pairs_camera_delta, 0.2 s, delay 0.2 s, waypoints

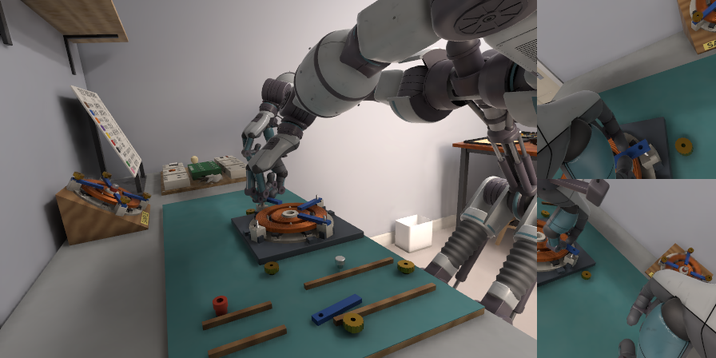R -26 -56 1001, 10 96 25, -77 23 -60, 11, tips 24 36 133, 26 81 135, 9 54 93. L 0 56 758, 8 96 27, 71 -24 66, 1, tips 24 -42 133, 27 -71 136, 9 -55 79. Base. Camera 313, -9 -97 -25

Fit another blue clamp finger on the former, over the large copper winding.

R: position x=+1 y=+0 z=-1 grip=-1 thumb thumb_x=+0 thumb_y=-1 thumb_z=+0 index index_x=+0 index_y=+0 index_z=+0 middle middle_x=+0 middle_y=+0 middle_z=+0 | L: position x=+2 y=+16 z=+4 rotation rx=+0.0 ry=+0.0 rz=+0.1 grip=-1 thumb thumb_x=+1 thumb_y=-7 thumb_z=-3 index index_x=+1 index_y=+8 index_z=-4 middle middle_x=+0 middle_y=+0 middle_z=+0 | base forward=+0 left=+0 turn_left=+0.0
